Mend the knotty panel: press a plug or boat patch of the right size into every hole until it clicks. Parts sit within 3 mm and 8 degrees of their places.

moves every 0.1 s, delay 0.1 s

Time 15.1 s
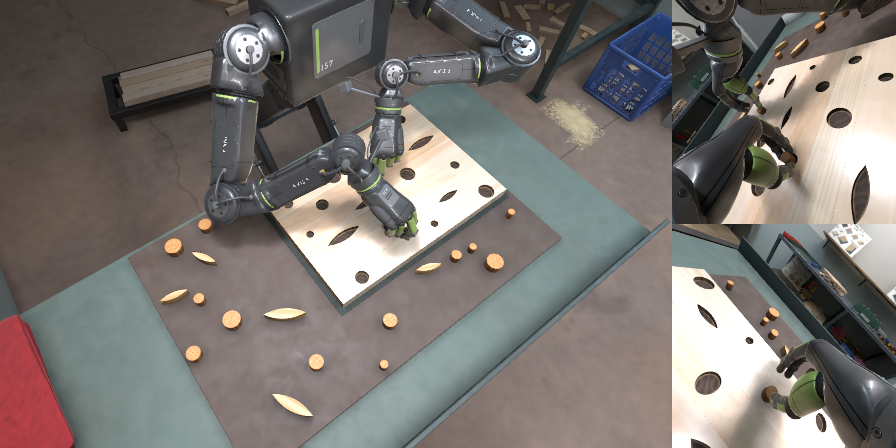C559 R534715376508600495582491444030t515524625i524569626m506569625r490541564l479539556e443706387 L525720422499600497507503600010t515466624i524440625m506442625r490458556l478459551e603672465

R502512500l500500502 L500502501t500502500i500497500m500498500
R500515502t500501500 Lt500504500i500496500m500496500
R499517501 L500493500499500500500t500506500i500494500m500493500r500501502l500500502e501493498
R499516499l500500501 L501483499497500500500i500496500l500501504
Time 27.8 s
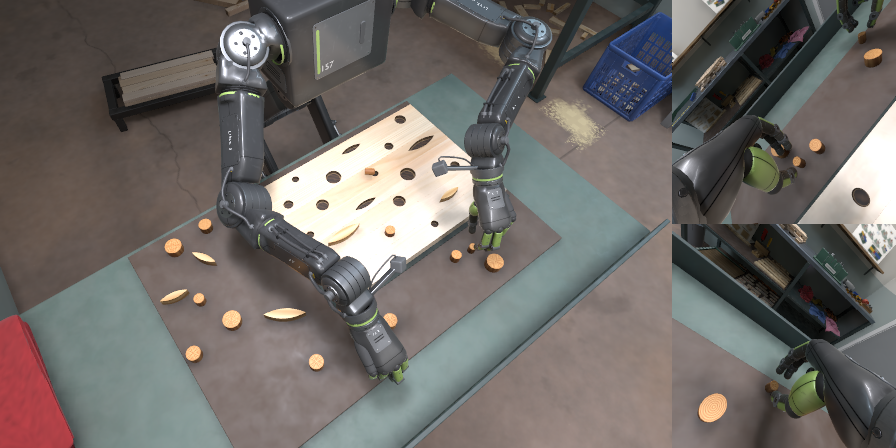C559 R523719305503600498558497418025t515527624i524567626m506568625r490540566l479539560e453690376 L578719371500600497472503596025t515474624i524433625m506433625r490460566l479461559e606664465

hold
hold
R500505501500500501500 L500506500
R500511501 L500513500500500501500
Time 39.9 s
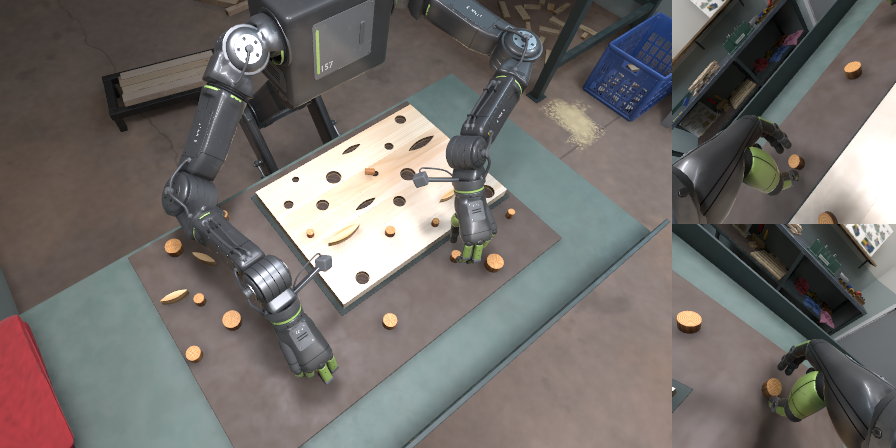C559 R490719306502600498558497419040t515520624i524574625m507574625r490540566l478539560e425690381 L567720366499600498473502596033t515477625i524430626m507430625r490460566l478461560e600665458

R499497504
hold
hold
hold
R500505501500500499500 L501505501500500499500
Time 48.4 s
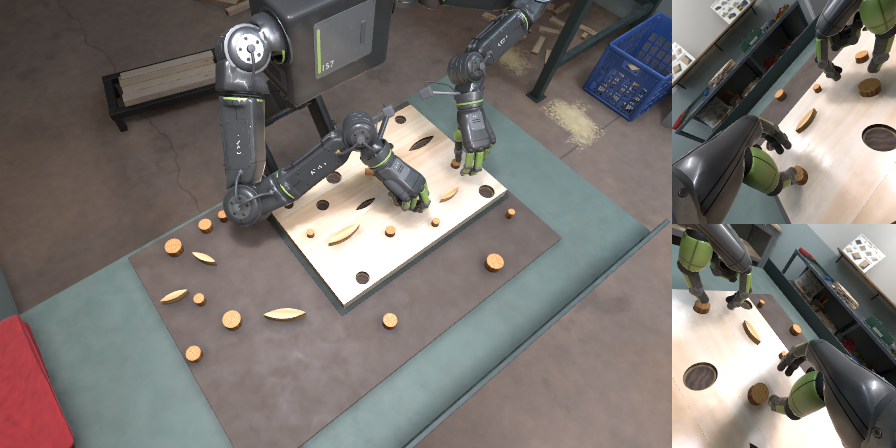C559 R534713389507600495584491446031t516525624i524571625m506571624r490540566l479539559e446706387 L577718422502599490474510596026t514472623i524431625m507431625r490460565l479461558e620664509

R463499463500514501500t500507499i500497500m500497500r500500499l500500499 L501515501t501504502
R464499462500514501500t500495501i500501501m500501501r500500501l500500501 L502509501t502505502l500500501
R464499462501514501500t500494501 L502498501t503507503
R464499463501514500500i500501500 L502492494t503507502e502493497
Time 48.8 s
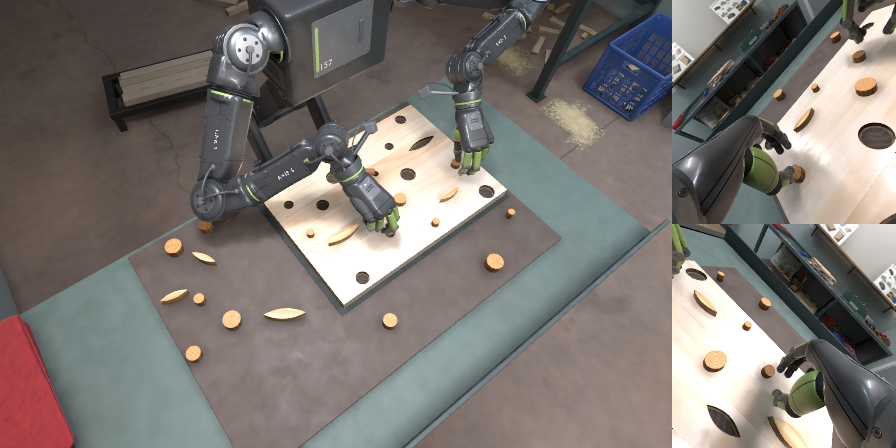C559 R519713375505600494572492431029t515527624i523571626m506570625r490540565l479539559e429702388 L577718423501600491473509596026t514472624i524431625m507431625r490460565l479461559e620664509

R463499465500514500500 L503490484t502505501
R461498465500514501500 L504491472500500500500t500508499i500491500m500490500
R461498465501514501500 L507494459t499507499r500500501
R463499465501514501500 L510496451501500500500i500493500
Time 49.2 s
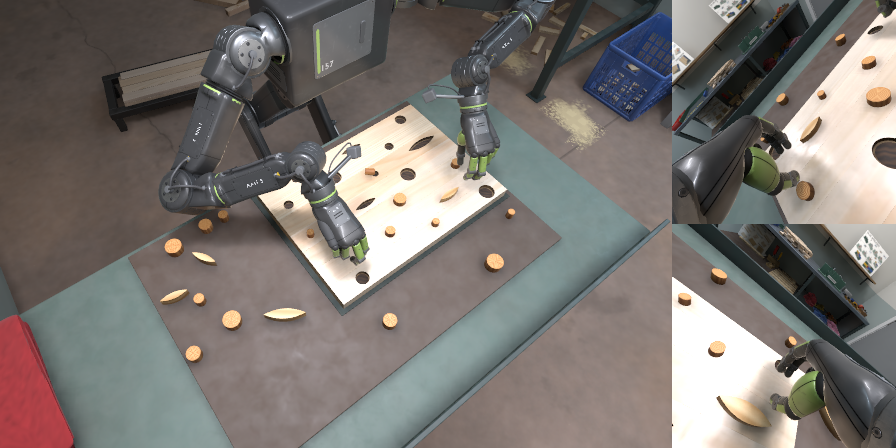C559 R502713359504600495556494417033t515523625i524571625m506571625r490540566l479539560e415695390 L579715413501600492473508596041t516482625i524426626m507426625r490460565l479461559e619662499

R463500465500514501500e474481505 L510498450e493496460
R463500466500514500500 L510498451500500500500
R462499466501514500500 L510498450500500500500
R465500469501514501500 L510499450
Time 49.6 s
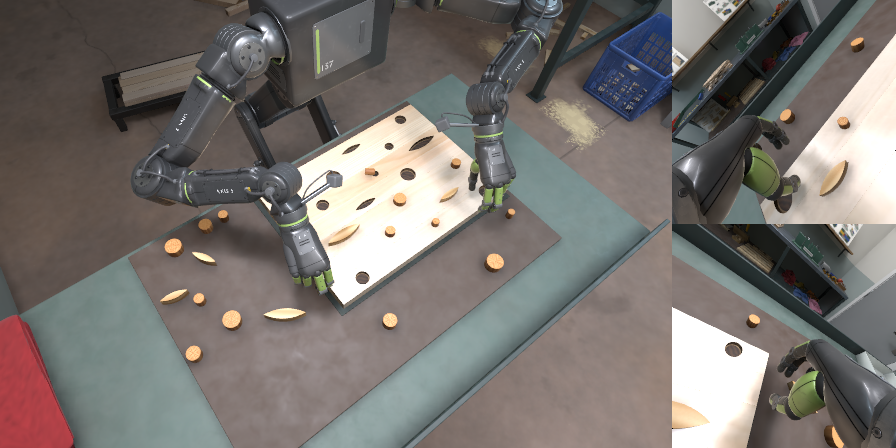C559 R486713344502600496537495407033t515523625i524571625m506571625r490540566l479539560e405688392 L583714390501600494473506596048t515485624i524422625m507421625r490460566l479461560e615661482

R471500474500515501500 L510499450500500500500
R479502482500514500500 L510499455501500500500e481497463
R486505489500514500500 L509499463
R492509494500512501500 L506501473500499500500
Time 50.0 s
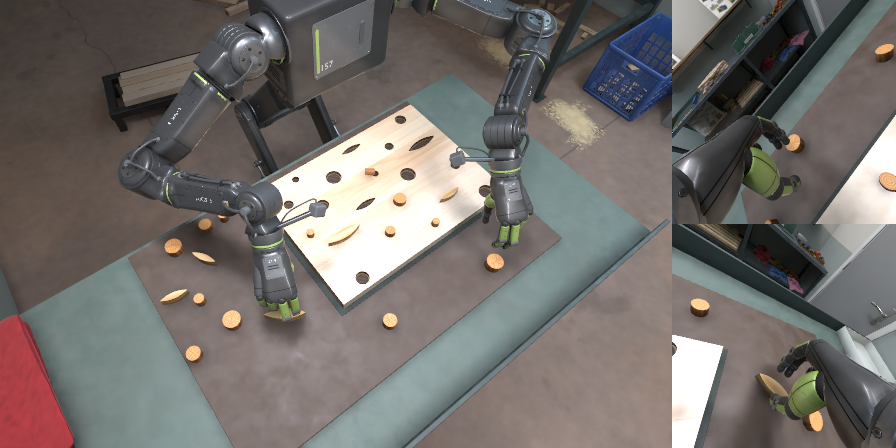C559 R473715332501600497513496401033t515523625i524571625m506571625r490540566l479539560e403687393 L587715367500600496474504596049t515485624i524422625m507421625r490460566l479461560e606661466

R497511498500508501500 L504506483
R500508501500505500500 L503510490500500500500
R500503502 L502511496
L500509500500500500500
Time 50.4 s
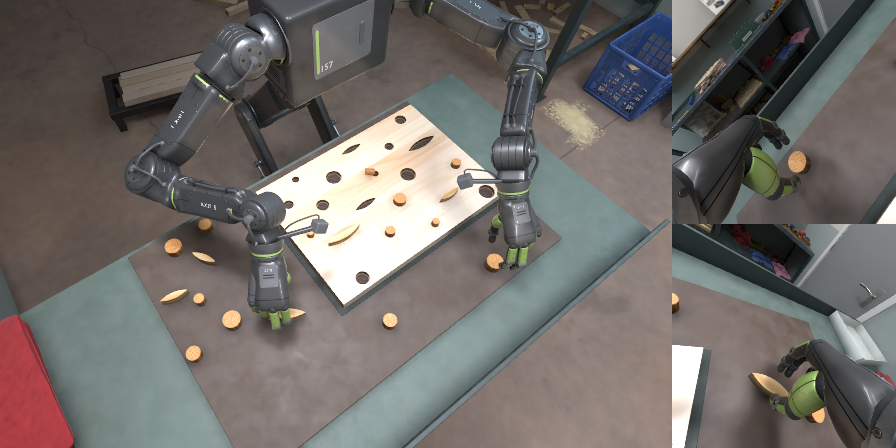C559 R472719332501600497505497400033t515523625i524571625m506571625r490540566l479539560e405689393 L588719361500600497473503596049t515485624i524422625m507421625r490460566l479461560e602663461

hold
L501500501
hold
hold
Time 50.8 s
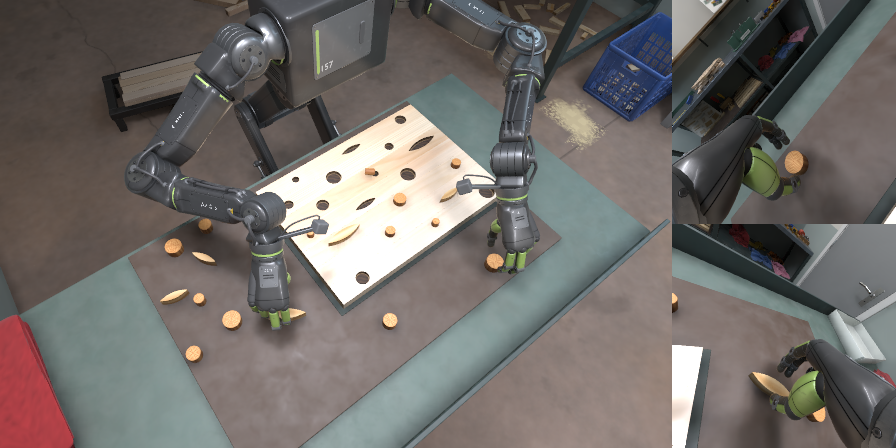C559 R472719332501600497505497400033t515523625i524571625m506571625r490540566l479539560e405689393 L588720361500600497473503596049t515485624i524422625m507421625r490460566l479461560e602664460

hold
hold
R501498502 L501498502
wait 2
L500499502
hold
R501500501 L500500502
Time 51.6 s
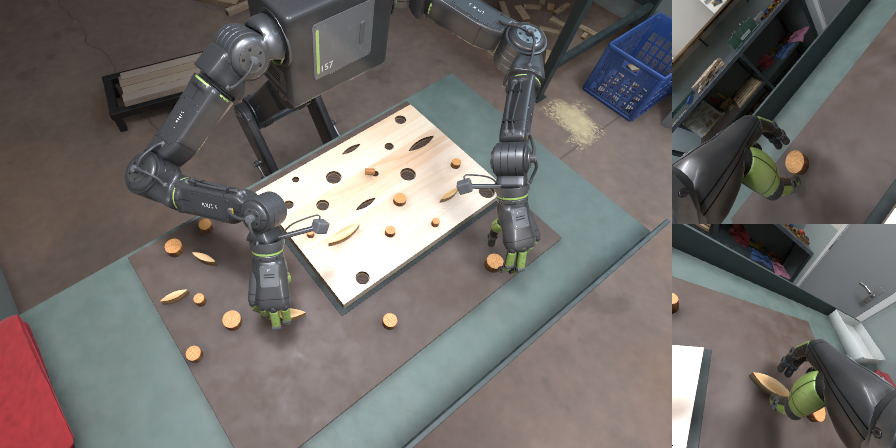C559 R473719332501600497505497400033t515523625i524571625m506571625r490540566l479539560e405689393 L588720361500600497473503596049t515485624i524422625m507421625r490460566l479461560e602664461

R501505501500500501500 L500506501
R501511500 L501511501
R501512500 L500512501
R500510501t500502500 L499511501t500497500i500502500m500503500
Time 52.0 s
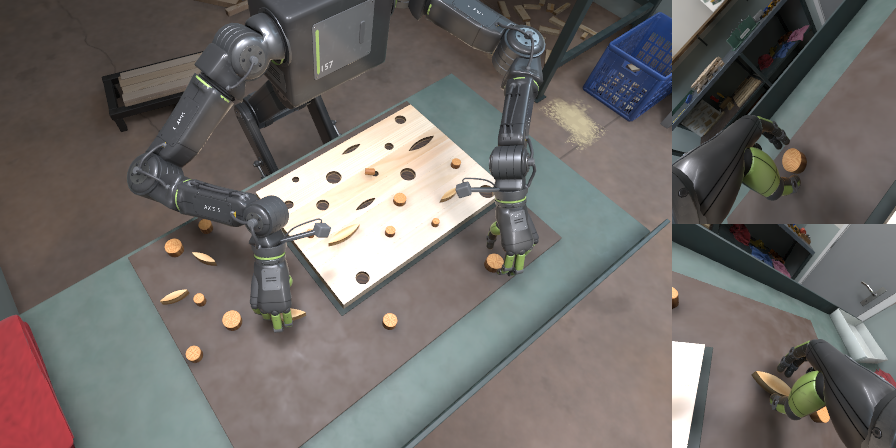C559 R473723331500600497505497400033t515523625i524571625m506571625r490540566l479539560e406691394 L588725361500600497473503596048t515485624i524422625m507421625r490460566l479461560e602666461

R499507502t500508499i500497500m500496499r500500499l500500499 L500507501t500491499i500504499r500500499l500499499
R500504502t500506500i500495500m500495500r500500501l501500500 L500503502t500495500i500505500m500504500r500499500l500499500
R500501501t500505500i500495500m500495500r500500501 L500502502t500496500i500505500m500504500r500499500
R500500501t500503500i500495500m500496500 Lt500498500i500504500m500504500r500500501
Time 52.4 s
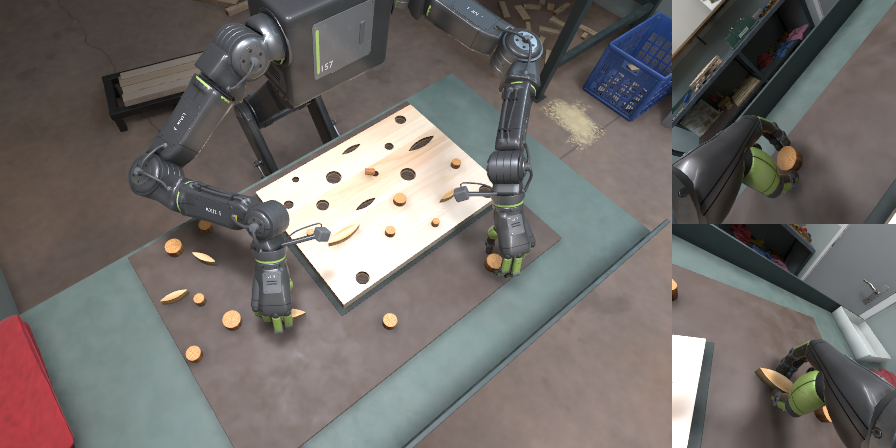C559 R473725331500600497505497400022t515529624i524566625m506566625r490540566l479539559e405692395 L588727361500600497473503596037t515479624i524427625m507426625r490459566l478460559e601667461

Rt500505499i500497499r500500499 Lt500497500i500503500m500504500
R500497501t501518494i499491497m500492497r500500497l500500498 L500497501t501489498i499505499m500504499r500500499l501500499
R500493502t503529488i498486495m500486494 L500493501t502477494i499511497m499509497r500500497l501500497
R501487502t503529487i498486495m499486493r500500497l500500497 L500488501t502476493i499512497m499510497
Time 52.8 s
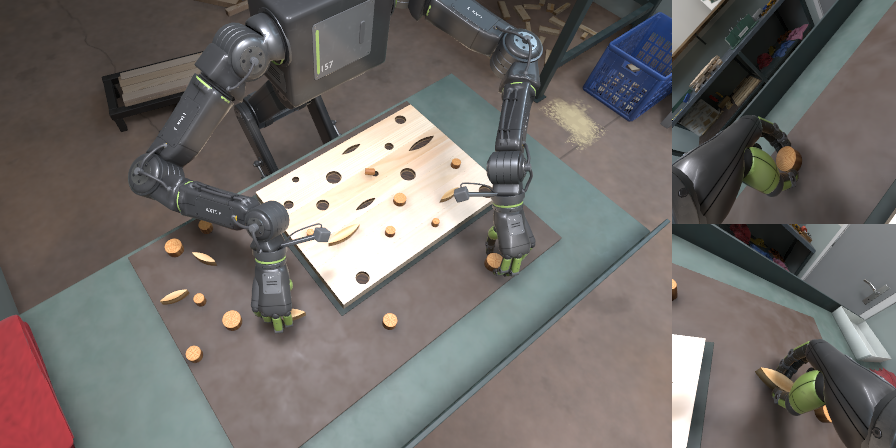C559 R473725331500600497505497400016t515533623i524564625m507564625r490540564l479539558e405692394 L588726361500600497473503596031t515475624i524429625m506429624r490459565l479460558e602667461

R501479502500499500500t503527488i498485495r500500497 L500480503i499513497m500511497r500500497l501500497e503487501
R503473505500497500500t503526489i498486495m499486494r500500497l501501498 L500474506t501480494m500510497r500500497
R508474513500496500500t503524491i498486496m500487495r500500497l501501498 L501474515t501483496i498511498m500508498r500500497l500500498
R515478522500495500500t502522491i498487496m500488495r500500497l500501498 L501478525t501485496i498509498m500507498r500500497l500500498
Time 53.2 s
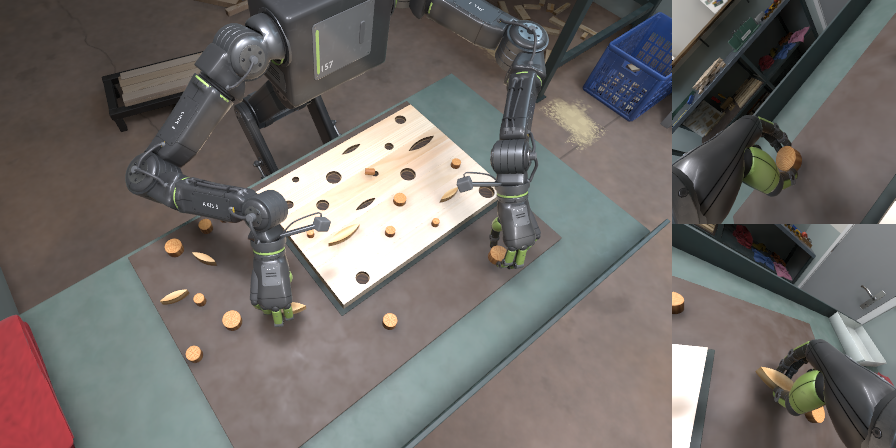C559 R474715334500600497508497400016t515533623i523564625m506564625r490540561l479540555e406689392 L589717364500600497473503596030t515475624i524430625m506430625r490460561l479460555e605662463

R523485532500495500500t502520493i498489497m500489496l500500498 L503485536t501486497i499508499m500506499r500500497l500500498
R528491540500495500500t502517494i499491497m500490496r500501497l500500498 L503491544t501488498i499507499m500505499l500499498
R530496543500495500500t502515495m499491497l500501498 L503496547t501490498i499506499m500504499r500499498l500499498
R530498542500495500500t501514496i499492498m499492497 L502498547t501493499i499505499m500503499r500499498e516497538
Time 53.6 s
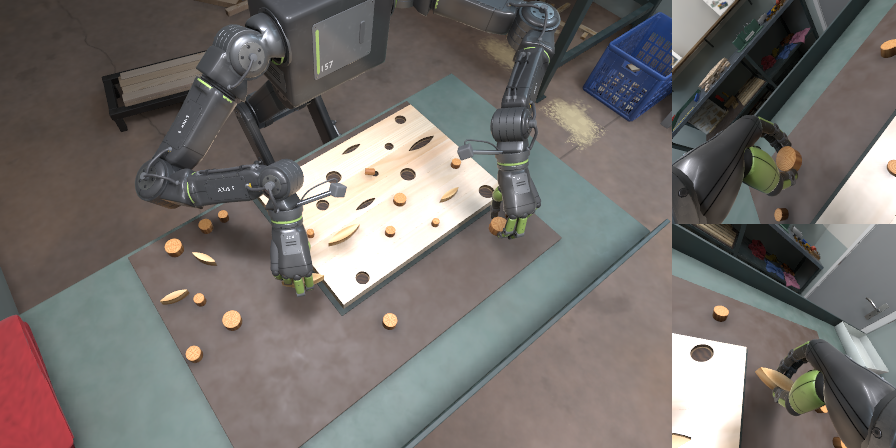C559 R486711349500600496516496401016t515532624i524564625m506564625r490541557l479541552e412693390 L590712381500600496473504596031t515476624i524430626m506430625r490460558l479459552e613660478

R530499542501495500500t501514496i499493498m499493497r500501499l500501499 L502500548t500495499i500504499m500502499l500499499e514495539
R529498542501495500500l500501499e533515493 L502500546t500497499i500503499m500501499r499498499l500499500
R529498541500495500500r499501499e535513494 L502501538t500497499i500502499r499499501l500500501
R528497539500495500500t501513496i499494498m500494498r499501499e532501488 L502501530t500495499i499503499m500501500r500500502l501501502
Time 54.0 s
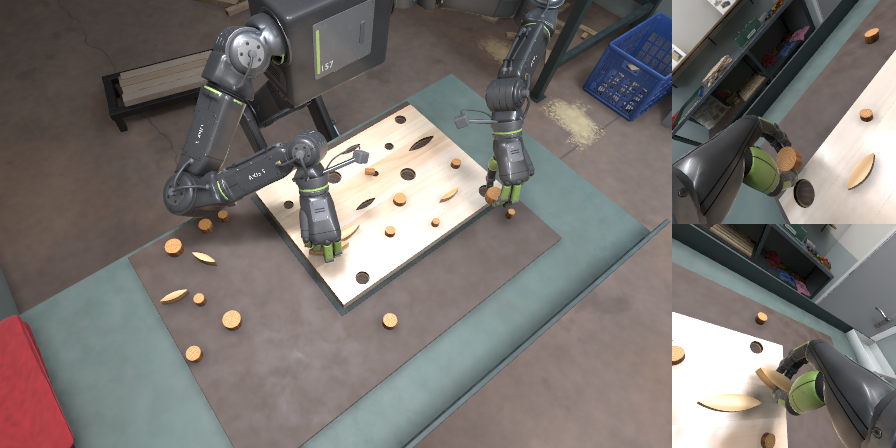C559 R499711368500600496523496403017t515532624i523563625m506564625r490542556l478542551e426700387 L591712401500600496473504596033t515477624i524430625m506429625r490458557l478459552e619658495

R527499538501495500500r500501499e526477475 L501504522t501490498i499505499m500503499
R527499539501496500500e527459466 L500507515t501484497i499508499m500506499
R526499539501496500500t501514495i499493498r500501500e535453468 L500509508t502481495i499510498m500508498r500499498l500499499
R527499541501495500500e545453473 L499510504t502483496
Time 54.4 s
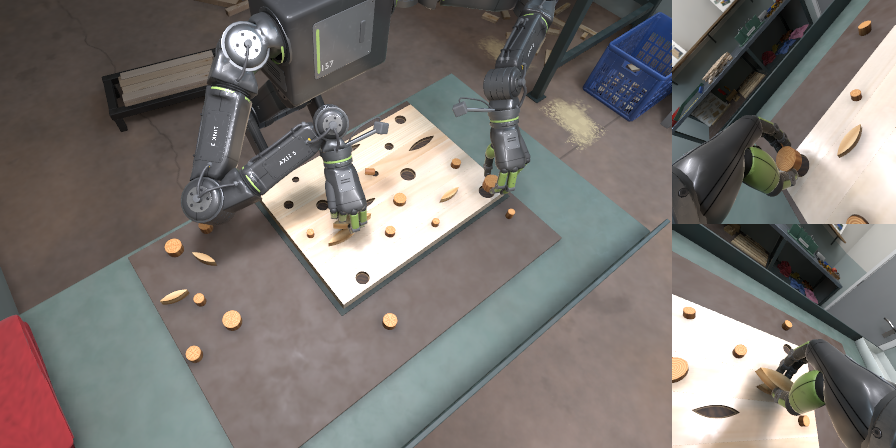C559 R513711386500600496531496405017t515532624i523564625m506564625r490543556l478542551e440685375 L592716408500600497473503596031t515475624i524430625m506430625r490458558l479459553e620659502

R528500542501495500500t501515495i499492498m500493497e553458481 L500507503t501486497i499509498m500507498l500499498
R528499542501495500500t502517494i499491497m500491496e560462491 Lt501489498i499508499m500505499r499499498
R528499542501495500500t502519493i499490497e561468499 L499499501t501491498i499506499m500504499
R528499542501495500500t502520493m500490496e561475508 Lt501492499i499505499m500503499
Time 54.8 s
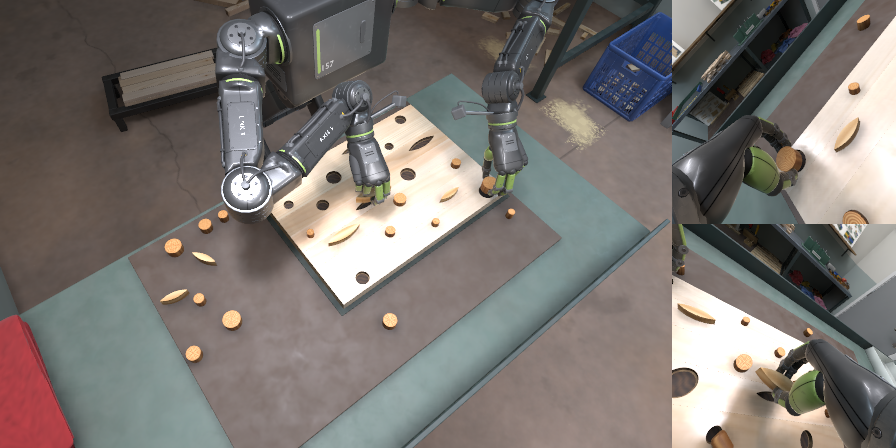C559 R525711402501600496537496407016t515532624i523563625m506564625r490543556l478542551e466669370 L592718408500600497473503596031t515476624i524430626m507430625r490457556l478458551e620660502

R528499542501495500500i499490497e559480515 Lt501494499i499504499m500502499r500500501
R528499542501495500500e556477519 Lt501496499i499503499r500501502l500501502
R528500542500495500500e553480523 Lt501496499m500501500r500501503
R528500541500495500500e547491527 Lt500497499r500501503l501501503
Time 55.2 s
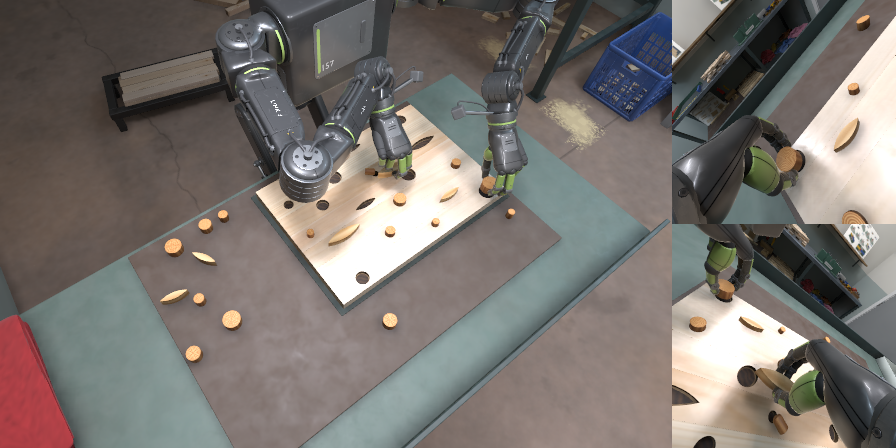C559 R538711420501600496544496410016t515532624i524563625m507564625r490543556l478542551e492660378 L592717408500600497473503596033t515477624i523430625m506430625r490458558l478459553e620660502

R528499542501495500500t502519494i499491498 Lt500492499i500504500m500502500
R528499541501495499500 Lt501488498i500506499m500504499r500500499l501500500
R525500537500495499500 Lt501487497i499507498m500505498r500499498l500499498
R520500530500495499500t502516495i498492497m499492497 Lt501490498m500504499r500499497
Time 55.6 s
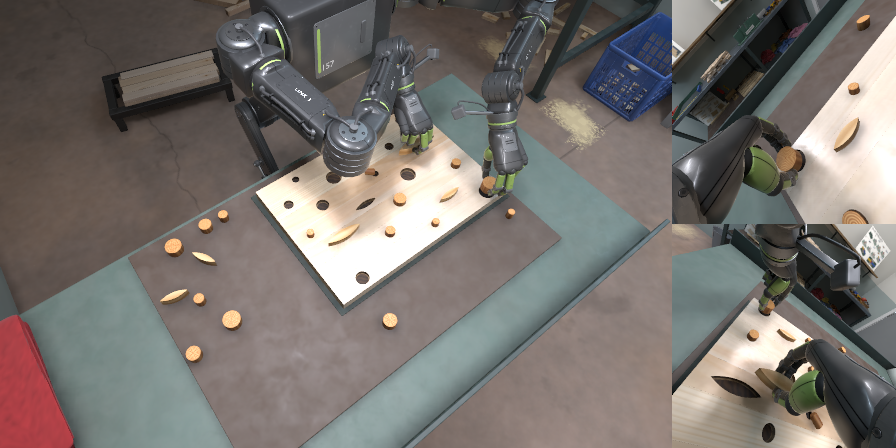C559 R551711438501600497551497414016t515532624i524563625m507564625r490543556l478542551e509661392 L592717408500600497473503596031t515476624i524430625m507430625r490458559l479459553e620660502

R514502522500495499500t501514496i498493498m499493498 Lt501493499i499505499m500503499l500499498
R509505515500495500500t501512496i499495498m499494498 Ll500500499
R504509508500496500500t501511497e504499504 Li500504499
R501510504501497499500m500495498e501501502 Lt500493499m500502500l500500501
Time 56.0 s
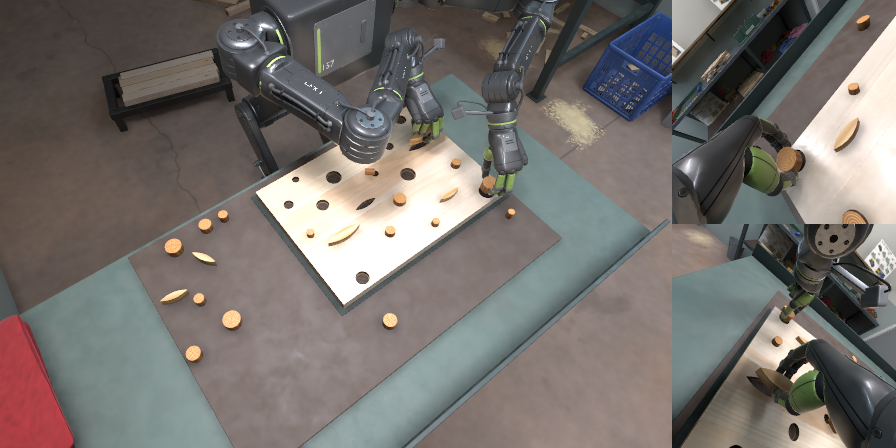C559 R556714445501600496556497418017t515532624i524564625m506564625r490543556l478542551e514661397 L592717408500600497473503596032t515477624i524430625m507430625r490458557l478459551e620660502

R500507502m500494498 Lt500494499r500500501
R499503500500499500500t501513496i499494498 Li499503500l501501501
Rt501514496 Lm500502499r500500502l501501501
Lt501495499l501501501
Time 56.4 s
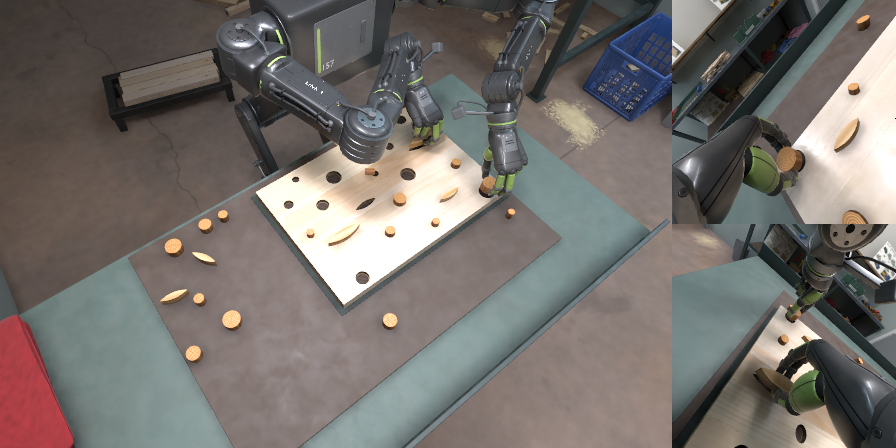C559 R556716446501600497558497419017t515532624i523564625m506564625r490543556l478542551e514662397 L592717408500600497473503596032t515477624i524430626m507430625r490458559l479459553e620660502

Rm500493497 Lt500496499m500501499r500501502l500500502
Lt500497500m500501500r500501502l500500502
Li500503499r500501502
Lt501494499i500504499m500502500
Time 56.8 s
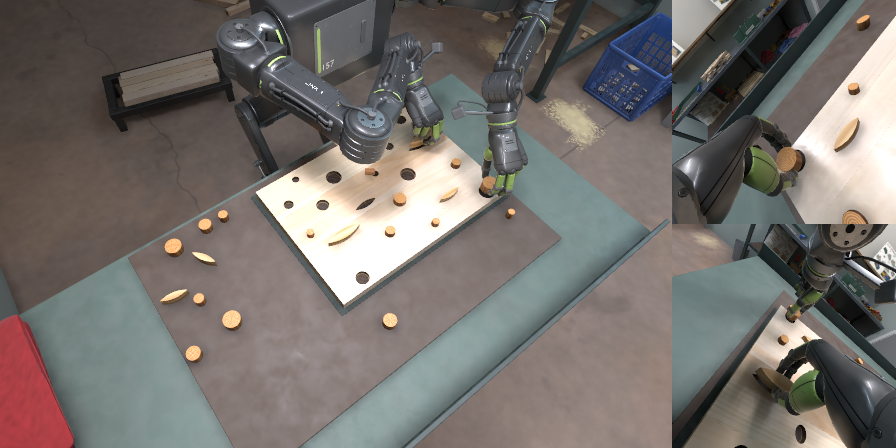C559 R556716446501600497558497419017t515532624i523564625m507564625r490543556l478542551e514662397 L592717408500600497473503596033t515478625i524430626m507429625r490459561l478460555e620660502

Lt501494499i500503500r500500499
Lt501495499i499502500m500501500
R498499500 Lt500497499r500500501
L498499499l501501501
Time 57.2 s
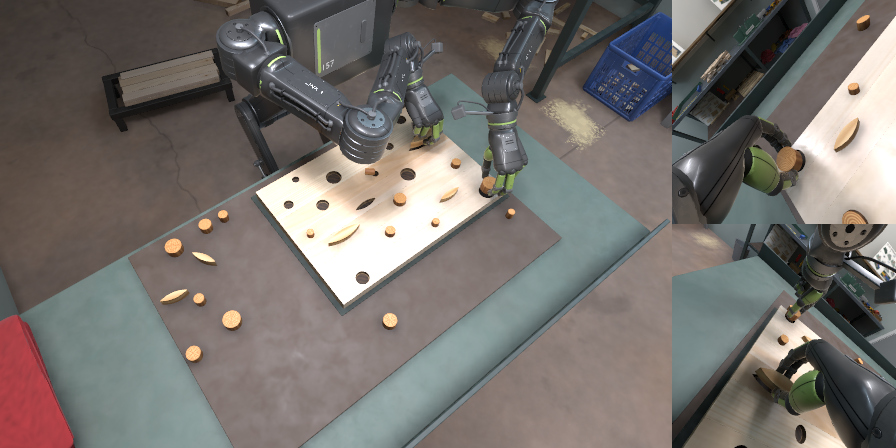C559 R556716446501600497558497419017t515532624i523564625m507564625r490543556l478542551e514662397 L592717408500600497473503596033t515477625i524430626m507429626r490459561l478460555e620660502

R498499500 Lt500498499i500502499m500500499r500500502
Ll501501501
R498499500 Lt501494499i500503499m500502499
Lt501489498i499505499m500504499r500500499l500499499
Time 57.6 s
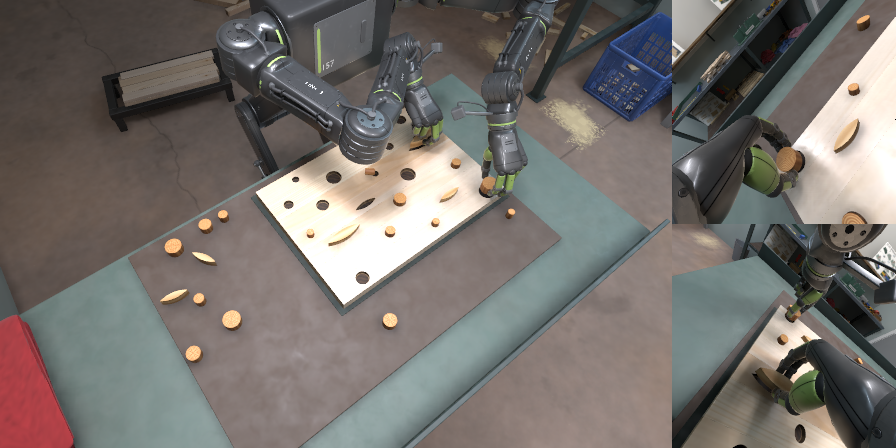C559 R556716445501600497558497419017t515532624i523564625m507564625r490543556l478542551e513662397 L592717408500600497473503596033t515478624i524430625m507429625r490459562l479461556e620660501

R498500500 Lt502482496i499509498m500508498r500499497l500499498
R498503501e499508500 Lt502478494i498512497m499510497r500500497l500500498
R498505501e499513502 Lt502480495m499509497r500500497l500499498
R499504499500501500500e498512500 Lt501483496i499510498m500507498r500499497l500499498
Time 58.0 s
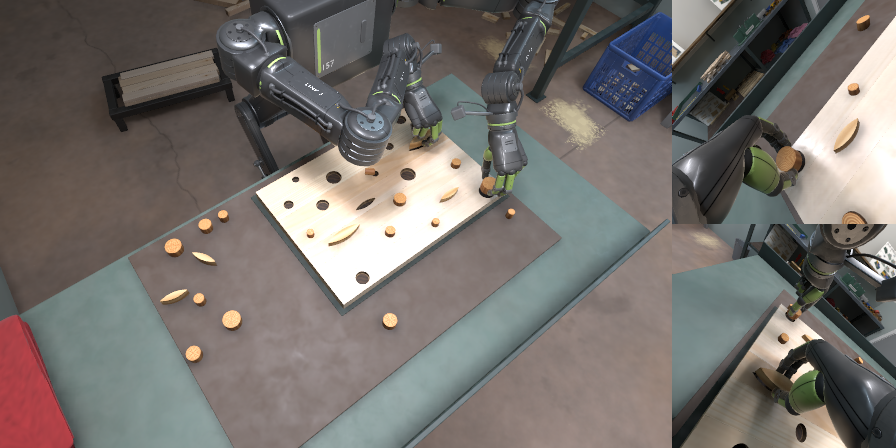C559 R556718446501600497558497419017t515532624i523564625m507564625r490543556l478542551e513665397 L592718408500600497473503596030t516476624i523430625m506430625r490459559l478460554e620660501

R499504498e497511499 Lt501485496i499508498m500506498l500499498
R498504499500500500500e497511500 Lt501487498i499507499m500505499l500499498
R498504500t501510497i500495499m499495498e498510501 Lt501489498i499506499m500504499r499499498
R498503501t500503500i500499500m500499500 Lt500491498m500503499
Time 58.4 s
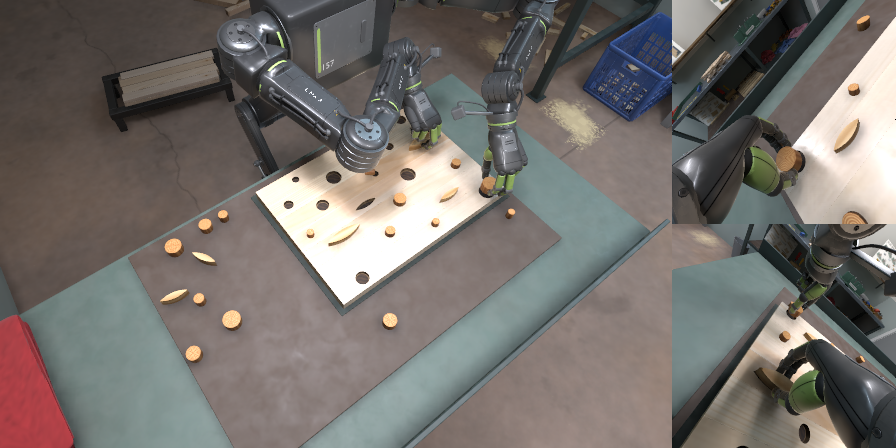C559 R556720445501600497558497418017t516532624i524564625m506564625r490543556l478542551e512670397 L592718408500600497473503596031t515476624i524430626m506430625r490458557l478458551e620660501

Rt500499500i500501500m500501500 L498499500t500493498i500505499m500503499
Rt500497500i499503500m500503500 L498501499t500495499i500504499m500502499r500500501
R499497500t500495500i500505500m500505500 L498503499t500495499r500501502l501501502
R499487499498500498500i500504500m500504500 L499504499t501494499r500501502
